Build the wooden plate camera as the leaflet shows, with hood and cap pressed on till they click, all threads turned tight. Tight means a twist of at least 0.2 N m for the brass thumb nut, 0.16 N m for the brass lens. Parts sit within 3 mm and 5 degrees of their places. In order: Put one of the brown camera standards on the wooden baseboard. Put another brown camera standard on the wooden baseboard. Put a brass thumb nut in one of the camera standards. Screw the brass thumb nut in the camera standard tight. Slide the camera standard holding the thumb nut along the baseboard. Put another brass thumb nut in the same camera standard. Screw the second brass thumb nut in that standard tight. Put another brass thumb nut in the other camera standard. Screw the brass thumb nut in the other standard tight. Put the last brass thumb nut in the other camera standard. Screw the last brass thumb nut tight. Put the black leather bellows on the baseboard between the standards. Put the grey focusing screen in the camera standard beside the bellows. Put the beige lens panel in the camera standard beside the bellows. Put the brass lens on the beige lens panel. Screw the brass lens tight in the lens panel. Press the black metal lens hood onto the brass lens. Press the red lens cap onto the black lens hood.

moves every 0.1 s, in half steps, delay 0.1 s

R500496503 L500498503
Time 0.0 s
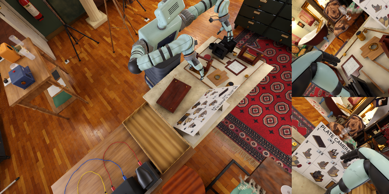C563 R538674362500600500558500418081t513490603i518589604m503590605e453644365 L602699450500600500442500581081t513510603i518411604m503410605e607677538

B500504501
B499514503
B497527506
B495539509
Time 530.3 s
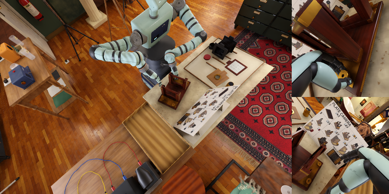C563 R474685362500600500577500436081t513490603i518589604m503590605e385642401 L510748404501600500459500591016t517475604i520446605m506446605e565701463

L500496503499526502500
L502496504500522500500
L502496504500516500500
hold
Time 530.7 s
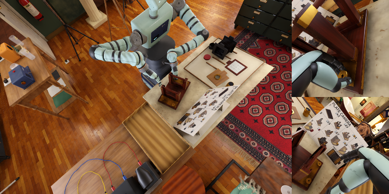C563 R474685362500600500577500436081t513490603i518589604m503590605e385642401 L510748404500600499477501597015t518474604i519446605m504446605e569701465

Lt495474488i498515494
L500496503
Lt496475489i499514495
Lt496487496i499507498m500506498
Lt501500500i500499500m500500501
Lt500501500m500499500
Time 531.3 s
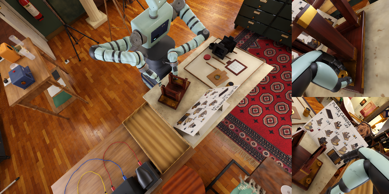C563 R474685362500600500577500436081t513490603i518589604m503590605e385642401 L510748404500600499480501598015t518474604i520447605m504446605e570701466

Lt500501500i499498500m500498500
Lt499502500i499498500m500498499
Lt499503500i499497500m500497500
Lt496506500i500495500m501495500
Lt495505500i501497500m501496500
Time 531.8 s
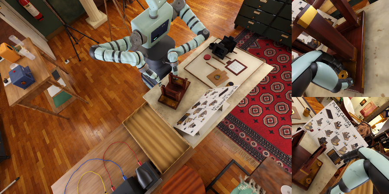C563 R474685362500600500577500436081t513490603i518589604m503590605e385642401 L510748404500600499480501598023t519478604i519442605m504442605e570701466

Li501498500m501498500
Lt497501500
hold
hold
L500496503500484500500e492496491
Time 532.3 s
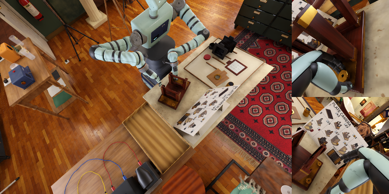C563 R474685362500600500577500436081t513490603i518589604m503590605e385642401 L510748404500600499480501598030t513482604i520440605m505439605e570701466

L500496503500470500500
L500498503500464500500
L500498503500462500500
L500498503500462500500
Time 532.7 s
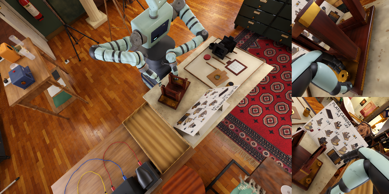C563 R474685362500600500577500436081t513490603i518589604m503590605e385642401 L510748404500600500466500594030t513482604i520439605m505439605e567701464

L499496502500462500500
L499496502498464499500
L500496503500470497500
L500496503501482498500
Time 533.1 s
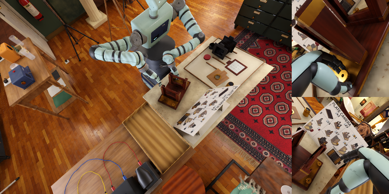C563 R474685362500600500577500436081t513490603i518589604m503590605e385642401 L510748404499600500440500580030t513482604i520439605m505439605e560702460

L500496503500494500500
hold
L500498503
Lt499498500i500503500m500503500
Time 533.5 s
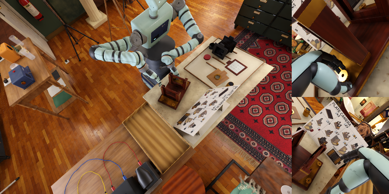C563 R474685362500600500577500436081t513490603i518589604m503590605e385642401 L510748404500600500431500573030t513482604i520439605m505439605e559702459

Lt499493500i500505500m500505500
Lt500496500i500505500m500505500
Lt500497500i500505500m500505500
Lt500497500i500506500m500503500
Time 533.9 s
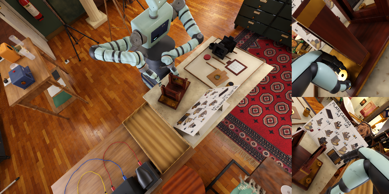C563 R474685362500600500577500436081t513490603i518589604m503590605e385642401 L510748404500600500431500573020t513477604i520444606m505444606e559702459

Lt501486496i499507498m500507497
Lt503471488i498514495m499513494
Lt505462479i497520491m499519490
Lm499518491
Lt506463479i496520491m499519490
Lt505465481i495519492m500519491
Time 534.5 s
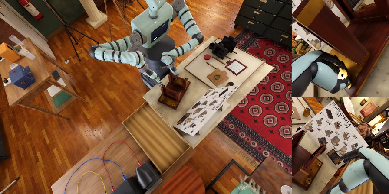C563 R474685362500600500577500436081t513490603i518589604m503590605e385642401 L510748404500600500431500573015t513474604i523447605m504446605e559702459

Lt505467483i495518492m502516492
Lt504470486i495517494m503513494
Lt503473488i495514494m501512494
Lt502476490i496513495m501511495
Lt502478492i497512496m501510496
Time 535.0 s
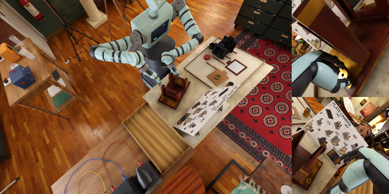C563 R474685362500600500577500436081t513490603i518589604m503590605e385642401 L510748404500600500431500573015t513475604i521446605m504447605e559702459

Lt502480492m500509496
Li497511496
hold
L500496503500508500500t502476490i497514495m500511495
L500496503500516500500t503473489i497515495m500513495
L500496503500522500500t503472487i497516494
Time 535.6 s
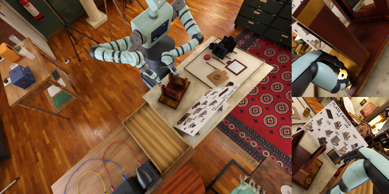C563 R474685362500600500577500436081t513490603i518589604m503590605e385642401 L510748404500600500433500574016t513475604i521446605m505446605e559702460

L499496502499528502500
L499496502499530502500t502472488
L499496502500530500500t500473489m500511495
L499496502500530500500
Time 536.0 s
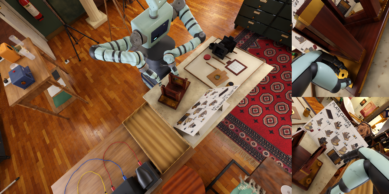C563 R474685362500600500577500436081t513490603i518589604m503590605e385642401 L510748404500600500449500586015t515475604i521446605m504448605e563703462

L498496503500530500500t498474489i497515494m501509495
L498496503500528500500t498475490i497515495m501509496
L498496503500526500500t497476490i497514495
Lm500508497
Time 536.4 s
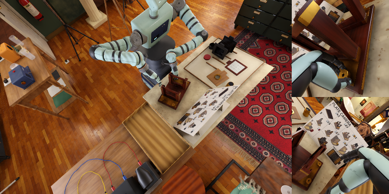C563 R474685362500600500577500436081t513490603i518589604m503590605e385642401 L510748404501600500468500595016t516475604i521446605m505448604e568702465

L499496502499506502500
L499496502
Lt495475490i497516495m501509496
Lt496481493i498512496m500507497
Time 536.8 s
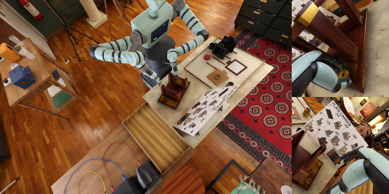C563 R474685362500600500577500436081t513490603i518589604m503590605e385642401 L510748404500600499475501597016t517475604i520445606m505448605e569702466

Lt498493498i499504499m500502499
Lt500501500i501500500m500499500
Lt500501500i500499500
Lt499502500i500498500m500498500
Lt499502500i500498500m500498500
Lt499505500i500495500m500494500
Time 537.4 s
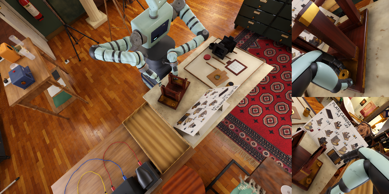C563 R474685362500600500577500436081t513490603i518589604m503590605e385642401 L510748404500600499475501597021t517478604i520442606m504445605e569702466

Lt497505500i500497499m501493500
Lt497503500m501495500
Lt497501500m501498500
hold
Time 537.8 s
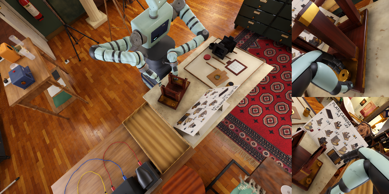C563 R474685362500600500577500436081t513490603i518589604m503590605e385642401 L510748404500600499475501597030t514482604i520439605m505439605e569702466

hold
L499496502500486500500t499500500e489496492
L499498502500470500500
L498498503500466500500
L498496503500466500500
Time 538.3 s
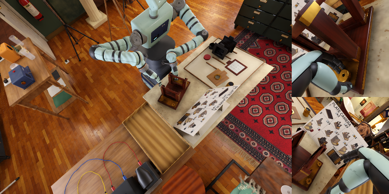C563 R474685362500600500577500436081t513490603i518589604m503590605e385642401 L510748404500600500465500594030t513482604i520439605m505439605e567701464

L499496502500464500500
L499498502500464500500
L499498502500468497500
L499496502500472497500
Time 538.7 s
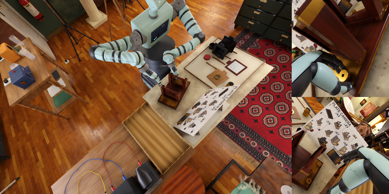C563 R474685362500600500577500436081t513490603i518589604m503590605e385642401 L510748404499600500444500583030t513482604i520439605m505439605e561703461

L499496502500484500500
hold
hold
Lt500498500i500502500m500502500
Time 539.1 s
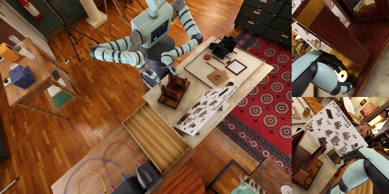C563 R474685362500600500577500436081t513490603i518589604m503590605e385642401 L510748404500600500431500572030t513482604i520439605m505439605e558703460

Lt500492500i500507500m500508500
Lt500496500i499501500m500501500
Lt501483496i499507499m500507498
Lt500501500i500503500m500504500
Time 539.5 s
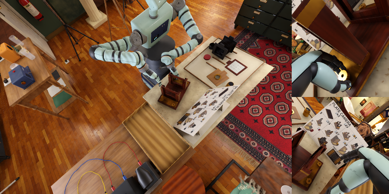C563 R474685362500600500577500436081t513490603i518589604m503590605e385642401 L509748404500600500431500572022t513478604i520443605m505443605e558703460

Li500501500m500502500
Lt501485496i499505499m499506498
Lt503468487i498513496m499512494
L499496504t505460478i498518493m499517491
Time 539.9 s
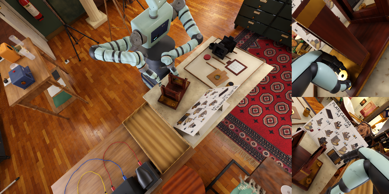C563 R474685362500600500577500436081t513490603i518589604m503590605e385642401 L510748404500600500431500572019t513476604i520445605m505445605e558703460

hold
Lt506462478i497520492m499520490
Li496519492
Lt503464480i495517494m498520491
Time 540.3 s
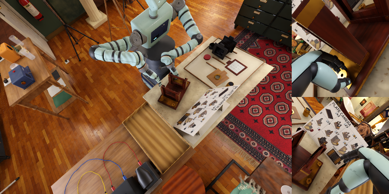C563 R473685362500600500577500436081t513490603i518589604m503590605e385642401 L509748404500600500431500573015t515473604i522447604m506445605e558703460

Lt501466482i495514494m495517492
Lt501469485i496512495m495515493
Lt501472487i497512495m497514494
Lt501474489i497511497
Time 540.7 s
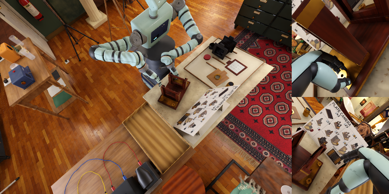C563 R473685362500600500577500436081t513490603i518589604m503590605e385642401 L509748404500600500431500572016t514474604i521447605m505445605e558703460

hold
Li498511496
L502496504500506500500
L502498504500514500500
L503496502498520499500
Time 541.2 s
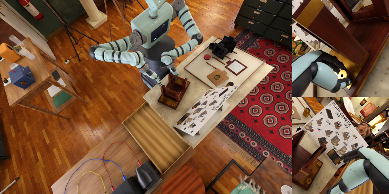C563 R474685362500600500577500436081t513490603i518589604m503590605e385642401 L509748404500600500434500575016t514474604i520446605m505445605e558703460

L503496502498524499500t501472487i498513496m500515494
L502496504500526500500t500470486i498513495
L502496504500528500500
L500498503500528500500
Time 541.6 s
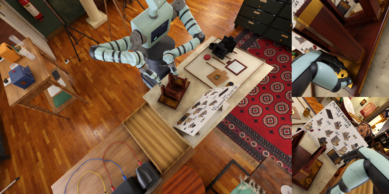C563 R474685362500600500577500436081t513490603i518589604m503590605e385642401 L510748404500600500448501586016t516474604i521446605m506446605e562703462

L499496502500526500500t499471487
L499496502500526500500
L499496502499522502500
L499496502499514502500t496472487m499512494
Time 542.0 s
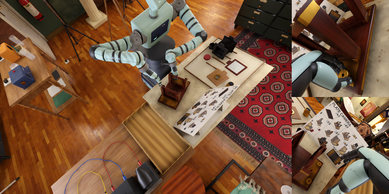C563 R474685362500600500577500436081t513490603i518589604m503590605e385642401 L510748404501600500466501594015t518474604i521446605m506447604e566703464

hold
Lt494472487m499511495
hold
Lt495478492i498510497m500508497
Lt498492498i499504499m501503499
Lt500501500i500499500m501500500
Lt500501500m501499500
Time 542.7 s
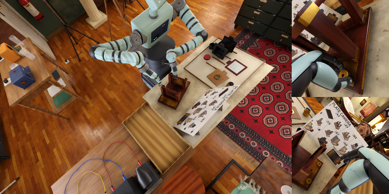C563 R474685362500600500577500436081t513490603i518589604m503590605e385642401 L510748404500600499469501595017t518475604i520445605m504447605e567702465

Lt500501500i500498500m500498500
Lt499502500i500498500m500498500
Lt499506500i500495500m500495500
Lt496506500i500496500m501494500
Lt495504500i500498500
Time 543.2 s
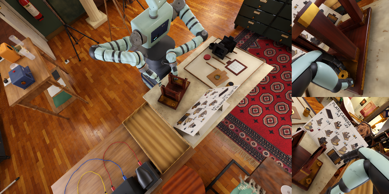C563 R474685362500600500577500436081t513490603i518589604m503590605e385642401 L510748404500600499470501595023t519479604i520442605m504443605e567702465

Lt496501500m501499500
Lt497500500
hold
hold
L500498503500486500500e492496491
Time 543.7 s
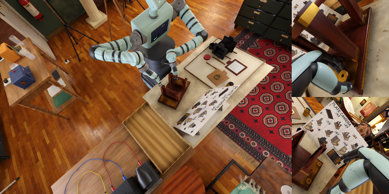C563 R474685362500600500577500436081t513490603i518589604m503590605e385642401 L510748404500600499470501595030t513482604i520440605m506440605e567702465

L500498503500474500500
L499496502500470500500
L499494502500470500500
L500496503500468500500
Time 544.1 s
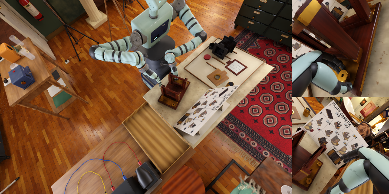C563 R474685362500600500577500436081t513490603i518589604m503590605e385642401 L510749404500600499458500591030t513482604i520440605m506440605e564703463

L500498503500468500500
L500498503501472498500
L499496502498476499500
L499496502498486499500
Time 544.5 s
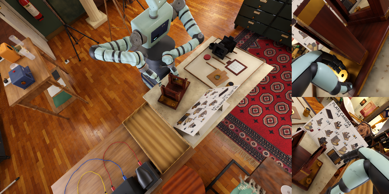C563 R474685362500600500577500436081t513490603i518589604m503590605e385642401 L510749404500600500436500576030t513482604i520440605m506440605e559703460

L500496503
hold
hold
Lt500495500i500505500m500504500
Li500509500
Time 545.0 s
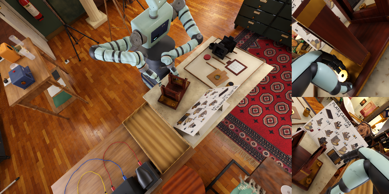C563 R474685362500600500577500436081t513490603i518589604m503590605e385642401 L510748404500600500431501572030t513482604i520440605m506440605e558703460

Lt500495500i500504500m500504500
Lt500495500i499505500m500504500
Lt500501500i499499500m500504500
Lt500499500i499501500m499500500
Lt501483495i499508497m499506497
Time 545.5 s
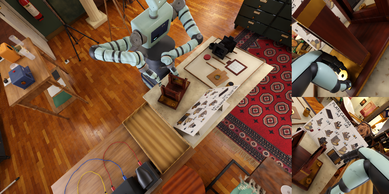C563 R474685362500600500577500436081t513490603i518589604m503590605e385642401 L510748404500600500431501572021t513479605i520445606m506445605e558703460

Lt503469487i498516494m499513494
Lt503470487m500513494
Li497515494m500514494
Li497515495
hold
Lt505470486i497516494
Lt505468485i497517493m499515493
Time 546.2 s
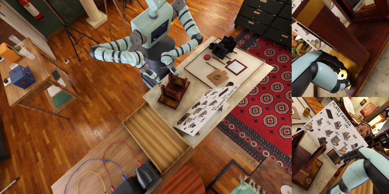C563 R474685362500600500577500436081t513490603i518589604m503590605e385642401 L509748404500600500431501573016t512475604i520446605m505446604e558703460

Lt506467484i497518493m499516493
Lt505469485i498517493m499515493
Lt505470486i498516494m499514494
Lt505472487i497515494m500513494
Lt505473488i496514495
Lt505474489i496513495m500512495
L500496503500504500500
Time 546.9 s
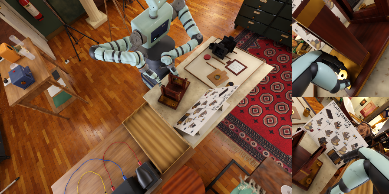C563 R474685362500600500577500436081t513490603i518589604m503590605e385642401 L510748404500600500431501572016t512475604i521447605m506446604e558703460

L500496503500510500500
L502496504500518500500
L502496504500524500500
L500496503500528500500
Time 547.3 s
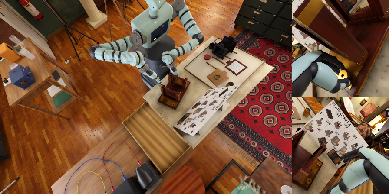C563 R474685362500600500577500436081t513490603i518589604m503590605e385642401 L510748404500600500439500579017t514475604i520446605m505446604e559704461

L500496503500530500500t503472488i498515495m500512495
L500496503499530502500
L499496502499530502500t500474489i498514495m500510496
L499496502500530500500t498474489i498515495
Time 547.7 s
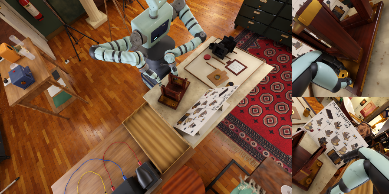C563 R474685362500600500577500436081t513490603i518589604m503590605e385642401 L510748404500600499458500591016t517475604i520446605m504448604e564703463

L499496502500526500500t497473488i498516494
L499496502500518500500t496474489
L499496502500510500500i498515495
Lt495475490
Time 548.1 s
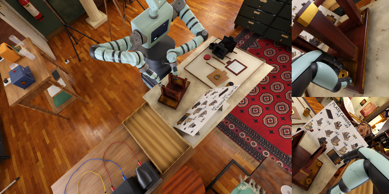C563 R474685362500600500577500436081t513490603i518589604m503590605e385642401 L510748404500600500474500596015t518475604i520446605m504448604e568702465

hold
Lt494476490m501508496
Lt496487496i499507498m501504498
Lt500499500i501500500m500501500
Lt500501500i500499500m500499500
Lt500501500i500498500m500499500
Lt499502500i499498500m500498500
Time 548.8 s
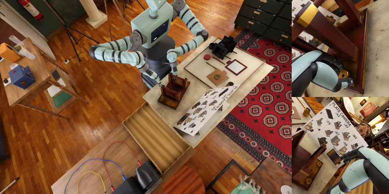C563 R474685362500600500577500436081t513490603i518589604m503590605e385642401 L510748404500600500475500597019t519477605i520444606m504446605e568702465

Lt499502500i500497500m500498500
Lt497506500i500496500m500494500
Lt496504500m501493500
Lt496503500m501496500
hold
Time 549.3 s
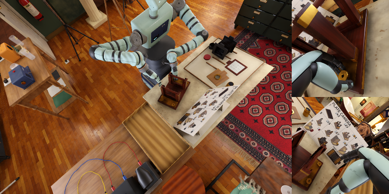C563 R474685362500600500577500436081t513490603i518589604m503590605e385642401 L510748404500600500475500597027t517481605i520441606m504442605e568702465

Lt498500500
hold
hold
L500478503
L500458503
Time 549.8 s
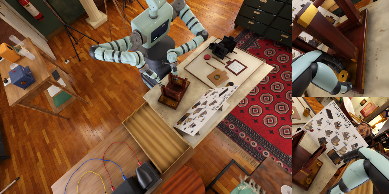C563 R474685362500600500577500436081t513490603i518589604m503590605e385642401 L510748404500600500475500597030t513482605i520440606m505439605e568702465

L499456502e504472491
L499464502
L500478503
hold
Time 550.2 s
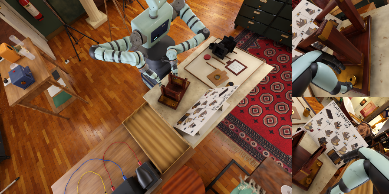C563 R474685362500600500577500436081t513490603i518589604m503590605e385642401 L509740404500600500475500597030t513482605i520440606m505439605e569697464

L500496503
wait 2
Lt499506501i501492500m501497501
Lt499522500i500475497m501484500
Lt499537494i499460490m500466495
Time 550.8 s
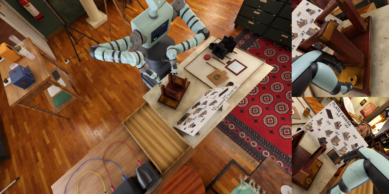C563 R474685362500600500577500436081t513490603i518589604m503590605e385642401 L510740404500600500475500597036t513485605i520435606m505437605e569697464

Lt499538487i498462486m498461489
Lt499529485i498474486m498468487
Lm498481490
Lt501507494m499491494
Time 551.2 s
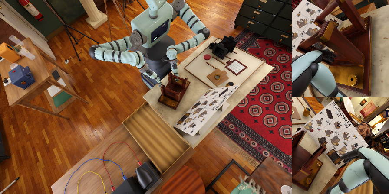C563 R474685362500600500577500436081t513490603i518589604m503590605e385642401 L510740404500600500475500597081t511527594i518393592m504396595e569697464

Lt502503497i500498499m500496497
L504496505
L524492515498498499500
L548486526500496500500
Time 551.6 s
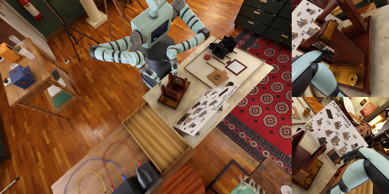C563 R474685362500600500577500436081t513490603i518589604m503590605e385642401 L511739404501600500475501597081t513531589i518390590m504390591e569697464

L570482537500494500500
L584478545500492500500
L588478549500490500500
L588478549500490500500
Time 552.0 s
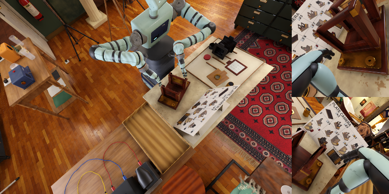C563 R474685362500600500577500436081t513490603i518589604m503590605e385642401 L526736413500600499470501595081t513531589i518390590m504389591e581695474

L590478547501490498500
L591478548501490498500
L591478548501490498500
L591476548502490501500
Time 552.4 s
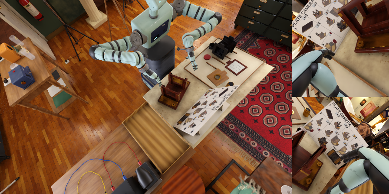C563 R474685362500600500577500436081t513490603i518589604m503590605e385642401 L546732423500600499463502593081t513531589i518390590m504389591e594690491

L591476548502490501500
L591478548501492498500
L590478547501492498500
L590478547500490500500
